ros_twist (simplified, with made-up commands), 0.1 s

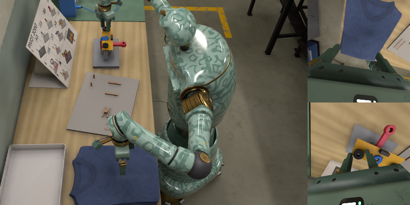R 440 -447 937, 0 0 -100, -54 84 0, 39. L 437 415 1025, 0 0 -100, 0 -100 0, 110. Base. Camera 500 1082 2164, -15 -62 -77, -99 15 7

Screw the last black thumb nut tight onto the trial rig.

right_twist: {linear: {x: -0.007, y: 0.003, z: 0.028}, angular: {x: 0.00, y: 0.00, z: 0.00}}
right_gripper: {position: 0.045}
left_twist: {linear: {x: 0.000, y: 0.000, z: 0.000}, angular: {x: 0.00, y: 0.00, z: 0.00}}
left_gripper: {position: 0.110}
cmd_vel: {linear: {x: 0.000, y: 0.000}, angular: {z: 0.00}}
